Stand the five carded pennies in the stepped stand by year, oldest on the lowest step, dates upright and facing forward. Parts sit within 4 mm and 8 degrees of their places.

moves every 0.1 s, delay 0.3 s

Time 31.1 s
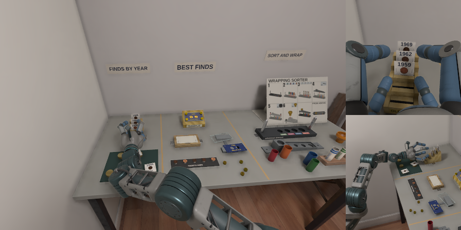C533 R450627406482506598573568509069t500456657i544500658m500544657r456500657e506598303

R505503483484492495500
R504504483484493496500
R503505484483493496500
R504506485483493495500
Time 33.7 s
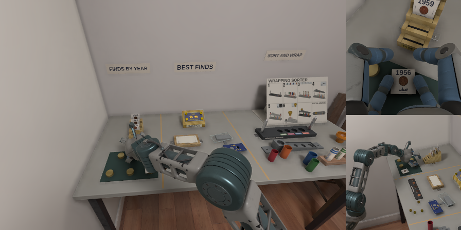C533 R454641387464565567584554493058t500464657i536500658m500541658r459500658e529576299

R500487500504502501500t500496501i505500501m500498500r502500500
R499482502509504503500
R499480506514507504500m500498501
R498482510516508505500
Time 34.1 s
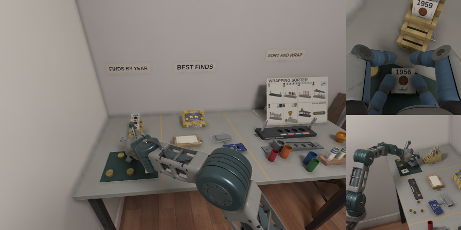C533 R454639387465564568584554493046t500471655i526500655m500536657r464500657e529576299

R497485513516508505500m500498500r502500500
R497489517516508505500
R496492518517508505500m500498499
R495495518517508504500
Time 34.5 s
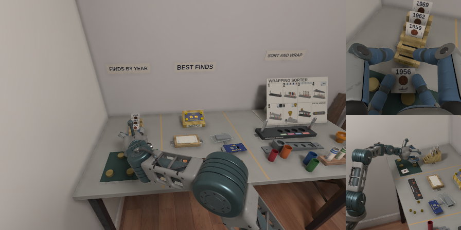C533 R454631390468548582580560496053t500464658i535500657m500536658r463500657e527576296

R496498519517509504500r503500500
R495500520517508505500
R495502520517508505500m500497499
R496504520517508505500
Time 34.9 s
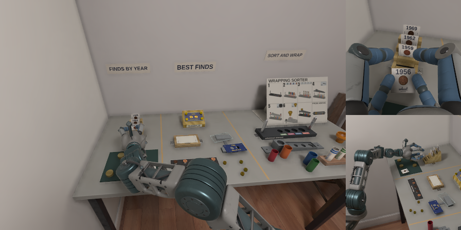C533 R452627398476525594576565502054t500464658i536500657m500536658r463500658e518583298

R495506520516508505500r503500499
R496506518513506504500
R498506513509504502500
R500503507505502501500
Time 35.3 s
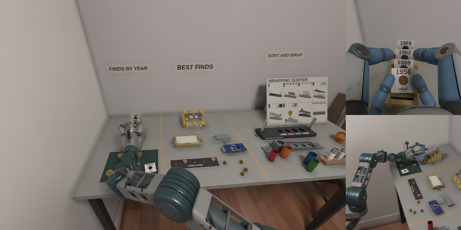C533 R450628406486501599571569510054t500464658i536500657m500536658r463500658e505597302

Rr504500499
Rm500496498r504500498
hold
hold
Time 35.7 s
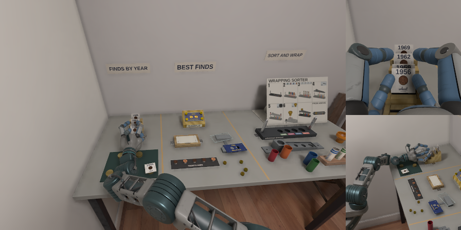C533 R450629411491489599570570514054t500464658i536500657m500537658r463500658e497609306

R500503502500500499500
R500505504t500499500i502500500m500497499r503500498
R500506503500500499500r503500499
R500504500t500499500
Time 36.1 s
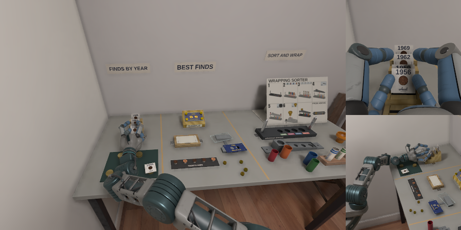C533 R450629411491489599570570514054t500464658i536500657m500537657r463500657e497609306

R500501497499500500500t500499500m500498499
R500500496
R501499494498500500500r502500499
R501499493
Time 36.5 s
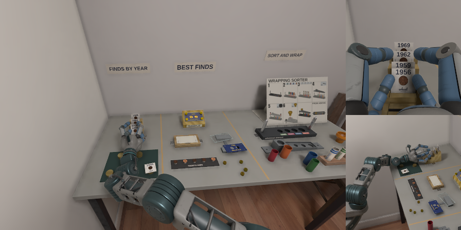C533 R449631412491490599571569514055t500463658i538500657m500537657r463500657e496611307

R501500493498500500500m500497500
R500501494
R500502496499500500500r503500500
R500503498
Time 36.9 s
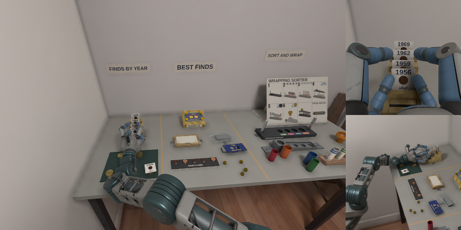C533 R450631410491492599571570512056t500463658i538500657m500537657r463500657e497609305

R500503500
hold
hold
hold
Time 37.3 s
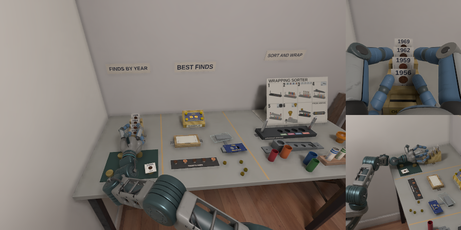C533 R450632408491493599571570511056t500463658i538500657m500537658r462500658e497608305

Rt500496500i504500500m500501499r499500499
Rm500502499r498500499
Ri503500500m500503499r497500499
hold
R501499496499500500500t500497500i503500500m500505500r495500500
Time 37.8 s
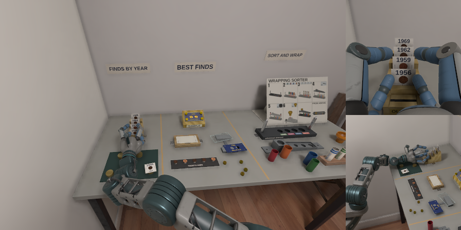C533 R450632408491493599571570511059t500461658i539500657m500538657r462500657e497609305

R502497489498500499500m500504501r496500501
R505496482494499499500t500498500
R510496477489498498500
R515495473485498498500
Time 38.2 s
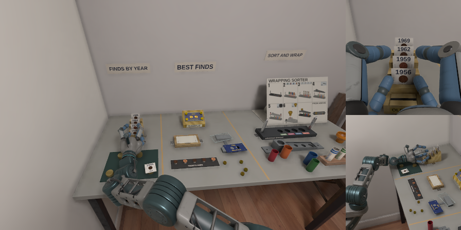C533 R450632407491494599571570511066t500457658i542500657m500542657r458500657e497608304

R517496470483498498500
R518497470482497497500
R519498471482497497500
R520499471482497497500
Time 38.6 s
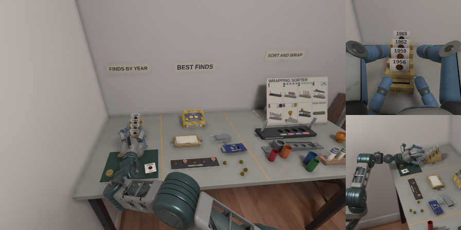C533 R454631397488510599573569502069t500456658i544500657m500544658r456500658e505597298

R520501471481497497500
R520501472481497497500
R520502472481497497500
R519503473482497497500
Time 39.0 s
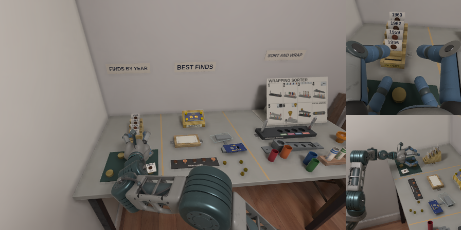C533 R462631384485535593576564489069t500456658i544500657m500544658r456500658e519582291

R520504475482497498500
R517506478485498498500
R513508483489498498500
R507507489493499499500
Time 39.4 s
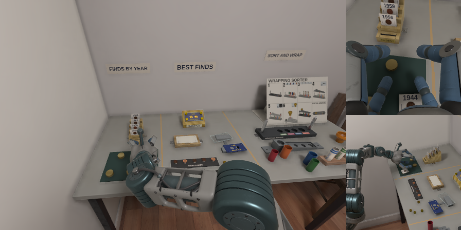C533 R470633372483557580579557476069t500456658i544500657m500544658r456500658e533572286

R504503495
hold
R500500500
hold
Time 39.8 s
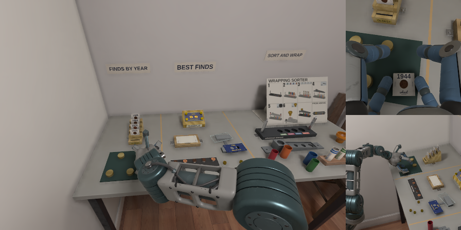C533 R475636366482568571580552471069t500456658i544500657m500544658r456500658e541568284

R500501500
R500506500
R500512500
R500512500
R500509500t500506500i495500500m500495500r506500500
R500505500
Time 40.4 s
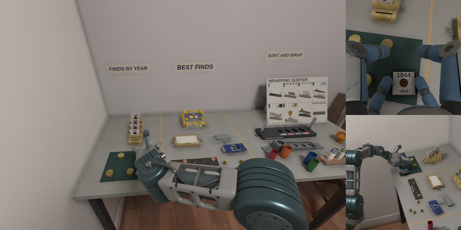C533 R475637366482568571580552470069t500456658i544500657m500544658r456500658e541568284

R500503500m500494500
Rt500504500i495500500m500494500r505500500
R500502500i498500500m500496499r504500499
Rt500506498i493500498m500491497r509500497
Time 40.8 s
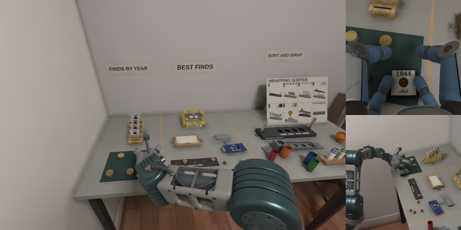C533 R475641366482568571580552470062t500460658i541500657m500541658r459500658e540569285

Rt500508497i489500497m500489496r513500496
Rt500499500i499500500m500498500r502500500
R500500500
R500494501i505500502r503500500
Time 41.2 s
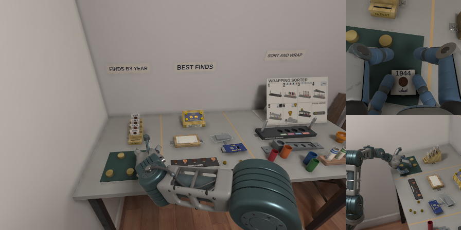C533 R475641366482568571580552470052t500466657i535500656m500537657r462500657e540569285

R498488503503500500500m500497500
R493483510508501501500
R487483516512502502500m500497500r503500499
R482486523516503503500
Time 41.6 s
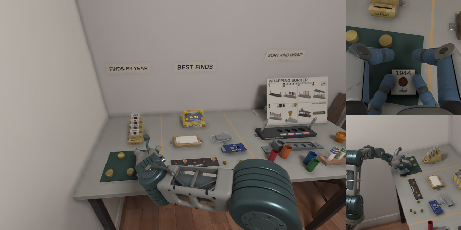C533 R475640366482568571580552470054t500465657i535500657m500537658r463500658e540569285

R479490527518504503500
R478494529518504503500m500496499r504500499
R478496530519504503500
R479498530519503503500
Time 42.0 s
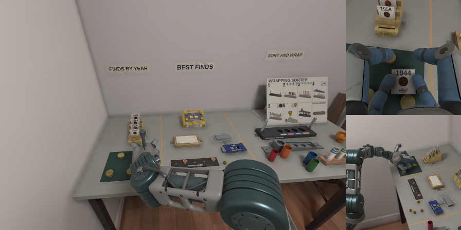C533 R470633372483556581578558477054t500464657i536500657m500537658r463500658e534571286

R478500530519503503500e464536515
R479501532519504503500m500495498
R480503532519504503500
R482505529517503503500
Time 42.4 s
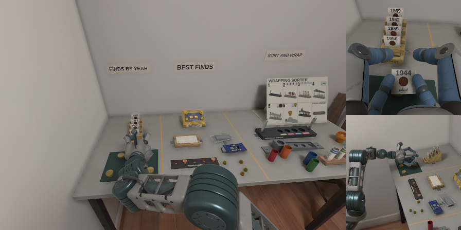C533 R461631385485533593575565488054t500464657i536500657m500537658r464500658e520581291

R486506525515502503500m500495498
R491505520511501502500r505500499
R494505515507501501500m500494498
R498502508
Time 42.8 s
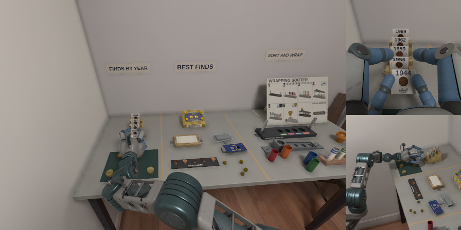C533 R452631400490506599571570503054t500464657i536500657m500537658r463500658e502601300

Rm500494499
hold
Rr506500498
hold
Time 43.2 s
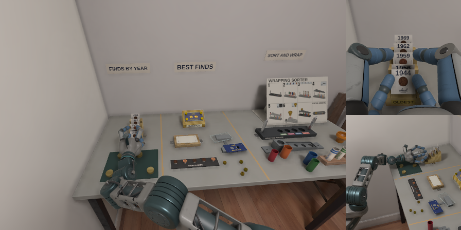C533 R450633405492497600571570508053t500464657i536500657m500536657r463500658e498606302

R500500500501500500500r507500498
R501501502500499501500
R501503506499499502500
R502504506499499502500t500499500i502500500m500495498r505500498
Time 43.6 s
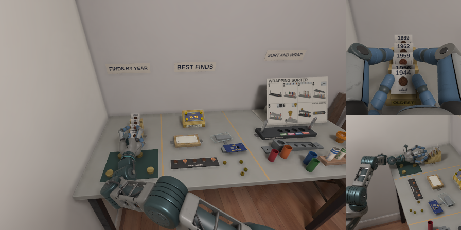C533 R450633405491497600570571508053t500464657i536500657m500536658r463500658e498606302

R500505503m500496498
R500503499t500499500
R501500497499500500500
R501499494498500500500
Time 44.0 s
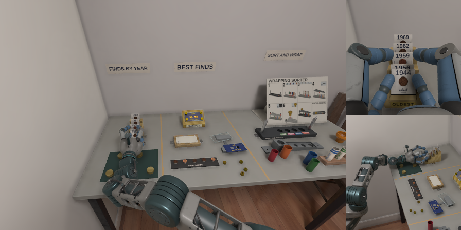C533 R450634406490497600569572508054t500464657i536500657m500536658r463500658e499607303

R501498492497500500500
R500500492497500499500m500496499
R500502492497499499500r504500498
R500504493
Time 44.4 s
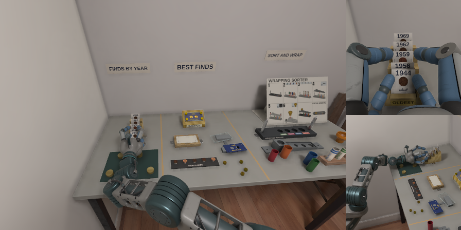C533 R451634406490498600569572508055t500463657i537500657m500537657r463500657e499606303

R500503496499500500500
R500503499r505500499
hold
hold
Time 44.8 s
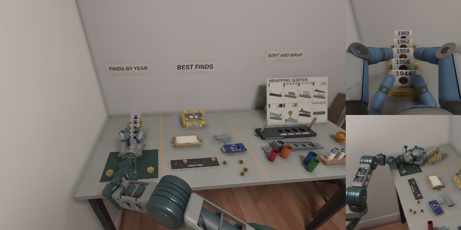C533 R451634403490502599569572506056t500463657i537500657m500538657r463500657e500604301

hold
Rt500496500i504500500m500500499r501500499
Rr500500499
Rm500501499r499500499
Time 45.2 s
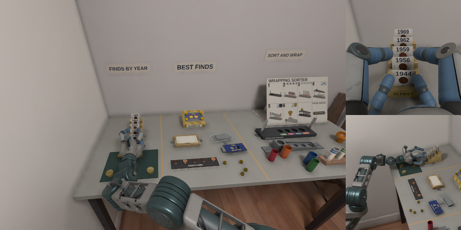C533 R451635403490502599569572506056t500463657i537500657m500537657r462500657e500605301

Rm500502500r499500499
R500498497499500500500t500489500i511500500m500514500r488500499
R501495491t500486500i513500500m500520500r483500500
R502490484497500500500m500515501r486500501
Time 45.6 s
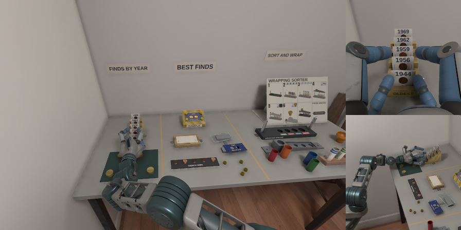C533 R451635402490502599569572506060t500459657i541500657m500538656r461500657e500604301

R502486479493500499500m500507501
R502480475490501498500i503500500
R502475471488501498500
R502473471487501498500
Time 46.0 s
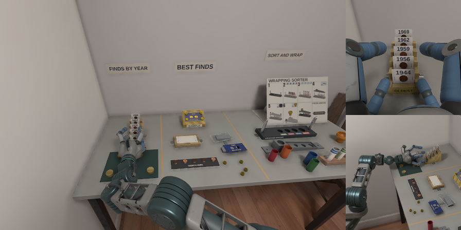C533 R451633399490504599569572504088t500447657i552500658m500553657r448500657e501602299

R503473474488501498500
R502478479490501498500
R501483484493500499500
R500489490496500500500
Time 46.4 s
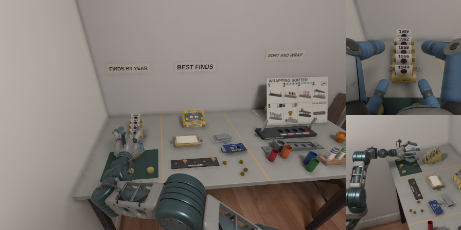C533 R452624387491520598571570492091t500445657i554500657m500555658r445500657e508588292

R500495495
R500499499
hold
hold
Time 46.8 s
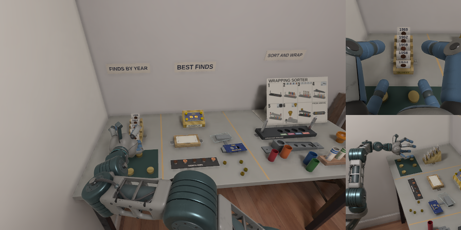C533 R452617380491530595572567485091t500445657i554500657m500555658r445500657e511581288

hold
hold
hold
hold
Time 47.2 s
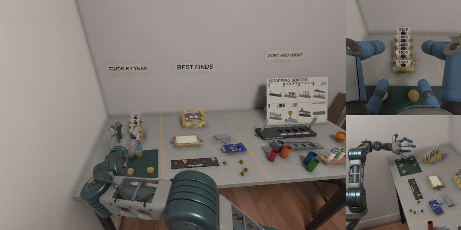C533 R452617380491531595572567485091t500445657i554500657m500555658r445500657e511581288

hold
hold
hold
hold
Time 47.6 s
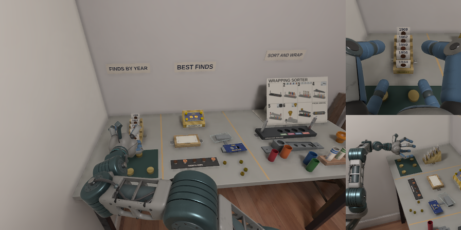C533 R452617380491531595572567485091t500445657i554500657m500555658r445500657e511581288

done
